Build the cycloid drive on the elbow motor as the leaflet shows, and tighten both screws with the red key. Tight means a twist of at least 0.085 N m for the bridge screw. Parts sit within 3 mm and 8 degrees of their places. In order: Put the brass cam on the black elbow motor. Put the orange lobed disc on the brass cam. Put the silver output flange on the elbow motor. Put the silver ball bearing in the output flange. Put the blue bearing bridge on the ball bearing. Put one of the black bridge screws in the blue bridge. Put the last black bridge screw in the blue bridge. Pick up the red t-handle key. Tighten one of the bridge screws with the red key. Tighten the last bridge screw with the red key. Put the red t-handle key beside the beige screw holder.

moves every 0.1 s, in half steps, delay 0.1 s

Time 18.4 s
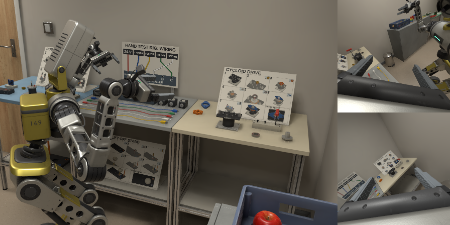C521 R498584545577513563557532424110e439647502 L422606708554528421419543460110e352649738

hold
R500496500 L500496500
R500484500e500484500 L500484500e500484500
R500470500e500470500 L500470500e500470500
R500456500e499458498 L500456500e500458500
R500448500e498448496 L500448500e501448502
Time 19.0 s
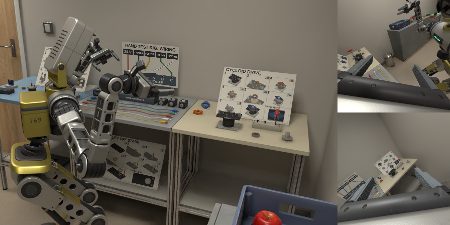C521 R498580545577513563557531424110e439643502 L422601708554528421419543460110e352645738

R500448500e499448498 L500448500e501448502
R500452500e500452500 L500452500e500452500
R500456500e500456500 L500456500e500454500
R500458500e500458500 L500458500e500458500
R500460500e500460500 L500460500e500460500
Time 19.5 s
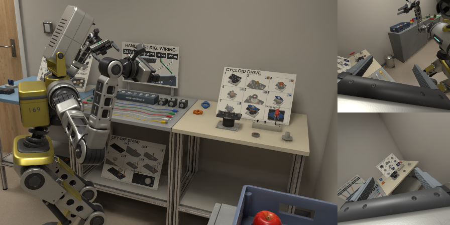C521 R498566545577513563557532424110e439630501 L422588708554528421419543460110e352632738

R500460500e500460500 L500460500e500460500
R500460500e501462502 L500460500e500460500
R500464500e501464502 L500464500e499462498
R500472500e502472505 L500472500e500470496
R500484500 L500484500
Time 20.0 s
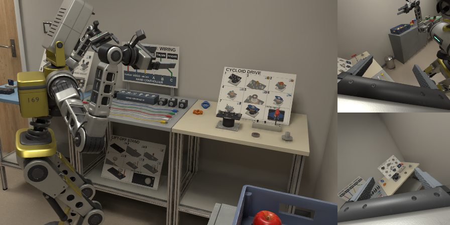C521 R498556545577513563557532424110e439619502 L422578708554528421419543460110e352621738

hold
hold
hold
hold
hold
B501500504
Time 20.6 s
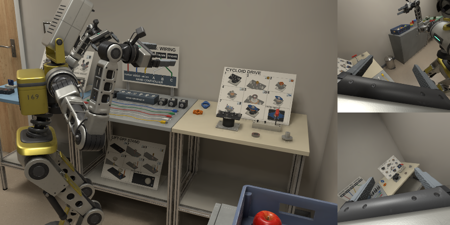C521 R498555545577513563557532424110e439618502 L422576708554528421419543460110e352619738

B505500512
B510500524
B515500535
R503502503 B519501545
R502500504 L499500503 B522501554
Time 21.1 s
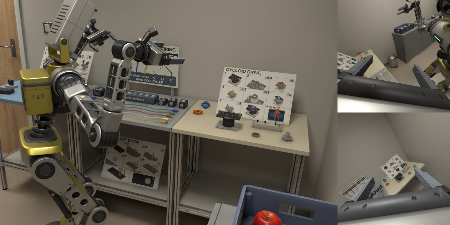C521 R508555557572513569563532429110e449618508 L418576714560528425423543453110e347619738

B525502563
B528502569
R501500502 B530502574
B531502578
B532502580
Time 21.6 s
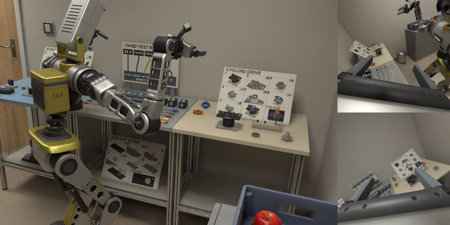C521 R529555601552513584578532447110e483617537 L404576730577528443437543436110e330619736

B532502580
B532503578
B530503575
B528502570
L499500498 B526501564
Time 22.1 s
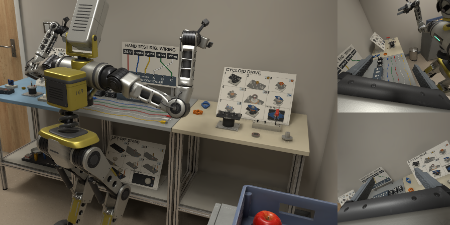C521 R540555656526513596590532471110e515617581 L382576744590528467458543420110e310619727

B523501556
B519501547
B515501538
R500498496 B511500527
L502500499 B506500515
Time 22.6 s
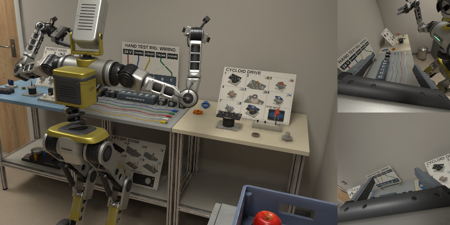C521 R538555691508513599594531488110e528617616 L367577748595528484473543414110e298619719

R502500495
L502498499
R499500498
hold
hold
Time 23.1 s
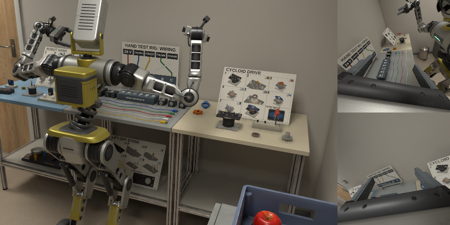C521 R538555693506513599594532490110e529618621 L366576749595528486474543413110e297619717

hold
hold
Re501502508
Re503504516
Re503506523
R510508502496514500460
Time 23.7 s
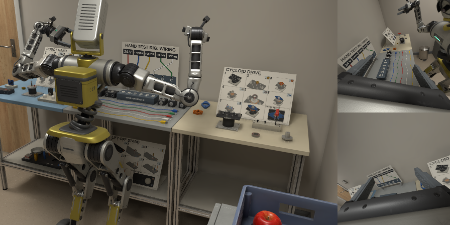C521 R538555693506513599594532490110e529618622 L366576749595528486474543413110e297619717

R528524505486538498460
R543546507477554497460
R551570510476560500476
R556586513477558502500
R555594511479552503500
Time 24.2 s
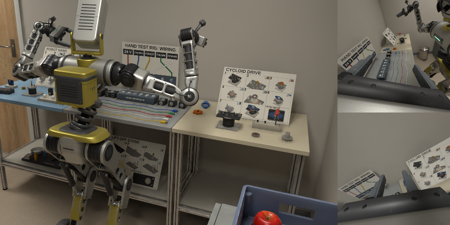C521 R547567696544527585582526449046e529618621 L366576749595528486474543413110e297619717

R552598508483548505500
R550598509484544507500
R548598509484542507500
R545598508486540508500e499488483
R543598507488538507500e502478490
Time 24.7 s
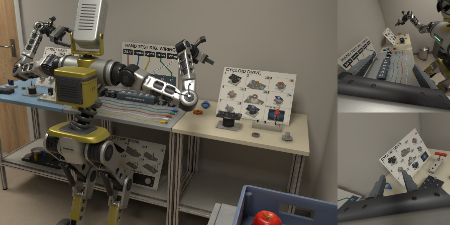C521 R561593698572542555552519417046e527621618 L366576749595528486474543413110e297619717

R543598509489538509500
R536586508491532509500
R526562504494524507500
R517544503496518506500e511446500
R517538503496516506500e511444504
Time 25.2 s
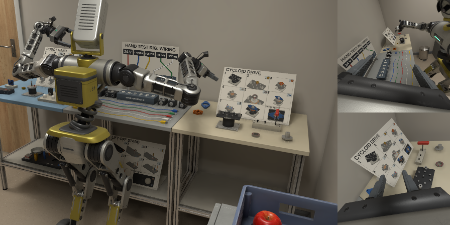C521 R570615700581551528525514404046e529613617 L366576749595528486474543413110e297619717

R518540501496516506500e506492519
R525560502495522509500
R532586508492530512500e499574566
R535598511493538514500e498554575
R536598508494542516500e497534573
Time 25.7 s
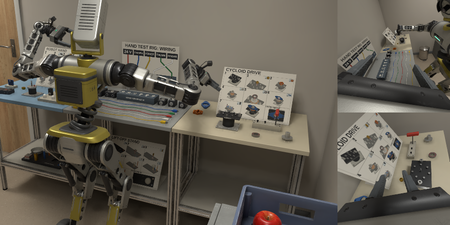C521 R577631702580559507502510401046e530616626 L367576749595528486474543413110e297619717

R535598504495546518500e496522576
R533596505497548517500e494514581
R530586504497548519500e490508587
R525574502500550520500e486498587
R517558499503542516500e487492574
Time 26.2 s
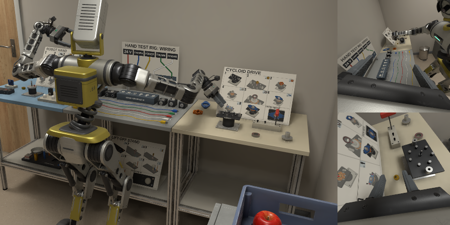C521 R586656703565571472458502409046e529622647 L366576749595528486474543413110e297619717

R512542497503528512500e490492551
R505526498501514506500e493494525
R502512499
hold
hold
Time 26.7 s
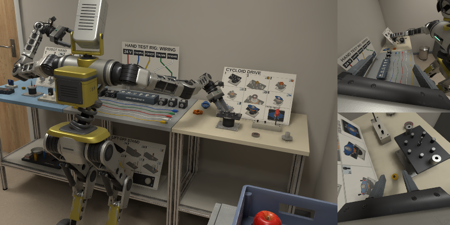C521 R588664703554575462442500418046e526620660 L366576749595528486474543413110e297619717

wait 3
R504512498503502501500
R507526495e503494501
R510540493500504500500e498494505
R512542493e496500511
R508536494502502499500
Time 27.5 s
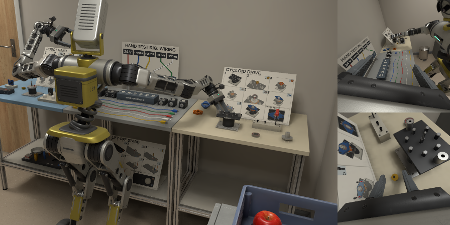C521 R590669702553576461441500419046e526620660 L366576749595528486474543413110e297619717

R503522497
R502510499
R500504500
hold
R500500500498500501460
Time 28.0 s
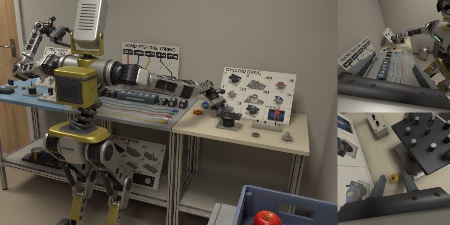C521 R591674701553576462440501420046e525621661 L366576749595528486474543413110e297619717

R500500500500500500460
R500500500500500500474
hold
hold
hold
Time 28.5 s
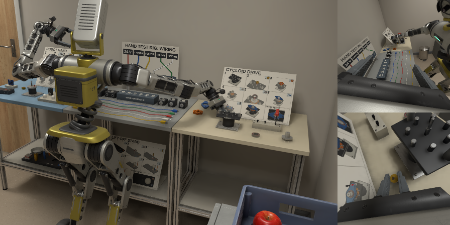C521 R591674701553576461440501420021e525621661 L366576749595528486474543413110e297619717

R495478504500486500500
R491454509500468500500
R487442506501452502500
R486444504501440502500
R489448496500436500500
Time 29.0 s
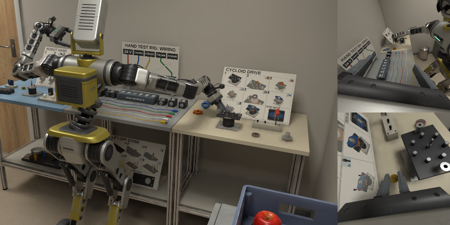C521 R589665702561576477463501407021e529618651 L366576749595528486474543413110e297619717

R493452488500434500500
R498456481501432502500
R502462475501432502500
R504468470500434500500
R504472465500434500500
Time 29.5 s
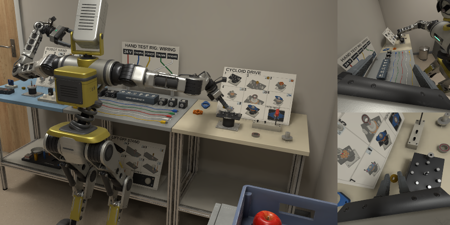C521 R588653698563576516524501403021e532605623 L366576749595528486474543413110e297619717

R507476462499432503500
R509480461499434503500
R509484465501440502500
R508490468502446499500
R507492471502450499500
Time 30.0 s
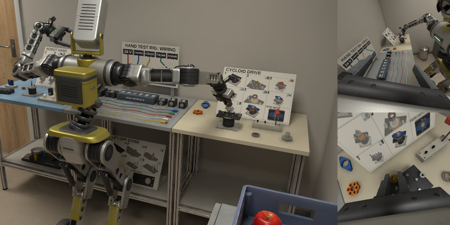C521 R590648688543576548574501432021e526590605 L366576749595528486474543413110e297619717

R505494472500450500500e493514484
R502496475500448500500e499526492
R499500478500442500500
R497504477500438500500
R495508483500444500500
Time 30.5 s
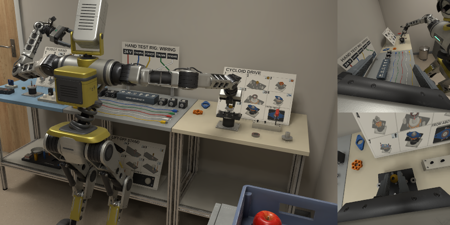C521 R591647681516576563597501475021e525592603 L366576749595528486474543413110e297619717

R496514491500460500500
R497512497499478498500
hold
hold
hold
hold
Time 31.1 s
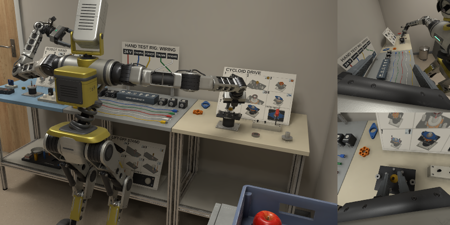C521 R590649679500576565600500499021e528596608 L366576749595528486474543413110e297619717

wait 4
R501502497
hold
hold
R499506503
R499514503503498501500
R499516503
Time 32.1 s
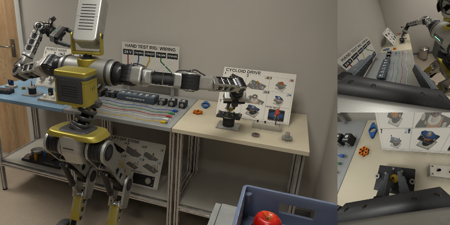C521 R590650679500576565600500499021e528596608 L366576749595528486474543413110e297619717

R500516500500500500500
R500512500
R500510500
R501508502
R501506502
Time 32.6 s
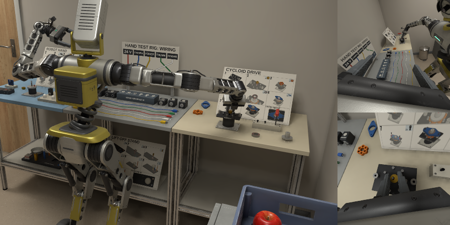C521 R590654679500576566600501500021e528597609 L366576749595528486474543413110e297619717

R498506501
R497506499
R499506498
R501506497
hold
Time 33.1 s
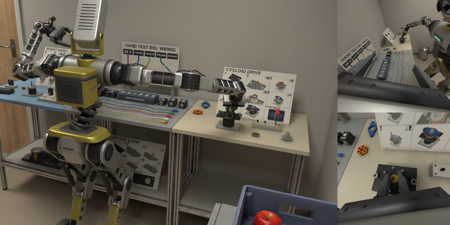C521 R590654679500575566600500500021e528596609 L366576749595528486474543413110e297619717

R500508500
hold
hold
R500506500
R498504501
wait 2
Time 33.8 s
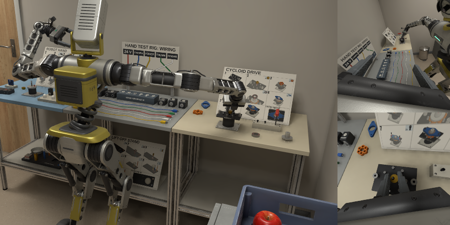C521 R590654679500575566600500500021e528597609 L366576749595528486474543413110e297619717

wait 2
R497504499
hold
R499504498
R501504497
R502504499
hold
R501504502
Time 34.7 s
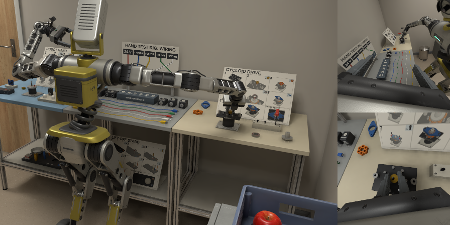C521 R590654679500575566600501500021e528597609 L366576749595528486474543413110e297619717

hold
R501506502
R500508500
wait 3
R501506502
R499504503
hold
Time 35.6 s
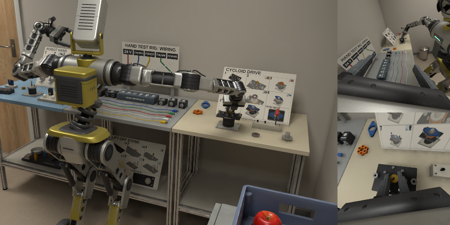C521 R590654679500575566600500500021e528597609 L366576749595528486474543413110e297619717

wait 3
R498504501
R497504499
R499504498
hold
R502504499
hold
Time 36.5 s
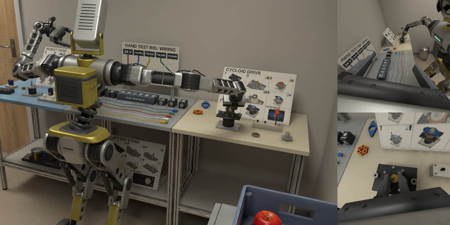C521 R590654679500575566600501500021e528596609 L366576749595528486474543413110e297619717

R503504501
hold
R501506502
R501508502
R500508500
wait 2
R501506502
R500504504
hold
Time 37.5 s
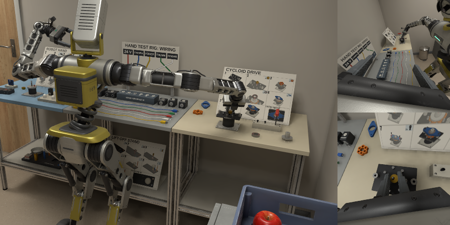C521 R590654679500575566600501500021e528597609 L366576749595528486474543413110e297619717

hold
R498500501
hold
R497498499
R498500496
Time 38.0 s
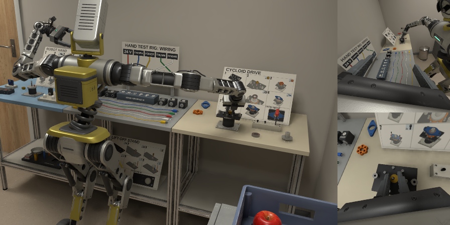C521 R590654679500576565600500500021e528597609 L366576749595528486474543413110e297619717

hold
R501500497
R503500497
R504500498
R503500501
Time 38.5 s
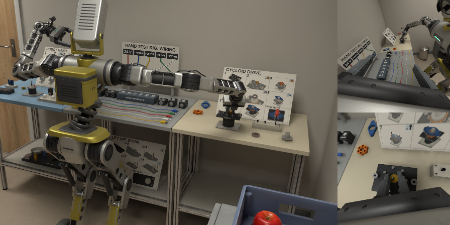C521 R590654679499575566600501500021e528597610 L366576749595528486474543413110e297619717

hold
R500502500
R500504500
R499504498
hold
hold
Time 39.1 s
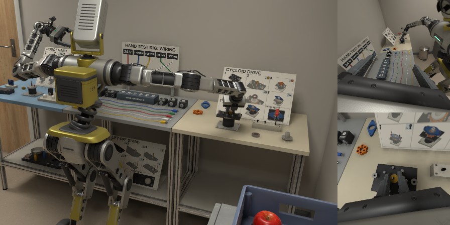C521 R590655679500576566600501500021e528597610 L366576749595528486474543413110e297619717

R500504500
R500508500
R500510500
R500508500
R500506500
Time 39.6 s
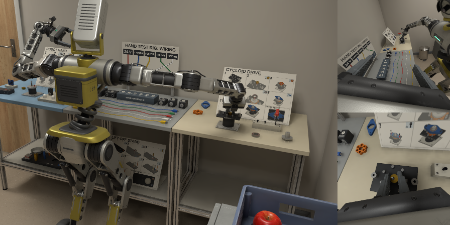C521 R590656679500576566600501500021e528597610 L366576749595528486474543413110e297619717

hold
hold
R500502500500500500510
R500502500500500500508
hold
hold
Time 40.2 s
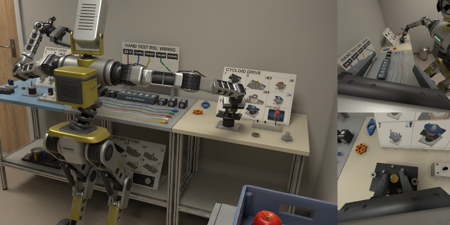C521 R590657679500575566600500500029e528597610 L366576749595528486474543413110e297619717

R499490492
R498474477
R492462482500508500500
R475462513500522500500
R458472545498532501540
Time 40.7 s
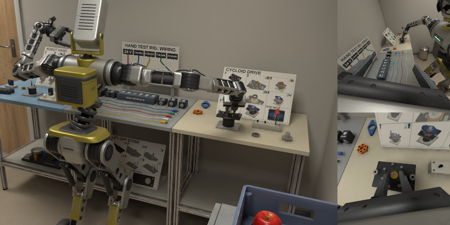C521 R589652676501575566600500498029e527595606 L367576749595528486474543413110e297619717

R447484563500532500540
R441492574502530499538
R440500577500528500500e500486504
R439506579500526500500e510500517
R441512579501524502500
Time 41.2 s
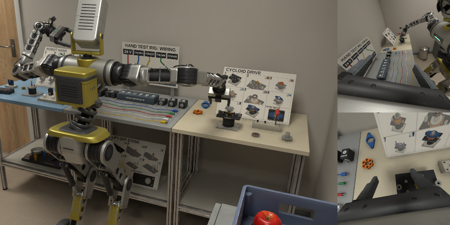C521 R575648692520576562595500470087e524588601 L366576749595528486474543413110e297619717

R443516578501524502500
R444524575500526500500
R446526576502526499500
R451528572502528499500
R458530564500528500500
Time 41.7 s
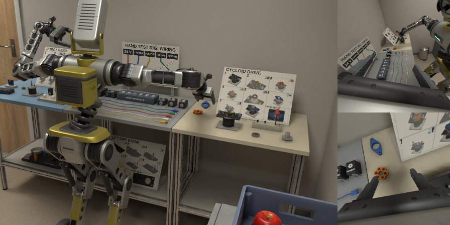C521 R559653713533576557587500450087e529596612 L366576749595528486474543413110e297619717

R467532554500526500500
R478534540500522500500
R491532524499514498500
R499524512499508498500
R502512504
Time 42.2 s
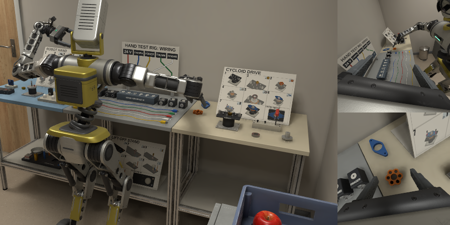C521 R552662725544576548574500433087e532609627 L366576749595528486474543413110e297619717

hold
hold
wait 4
R502512504
R503524507
R503538512503498501500
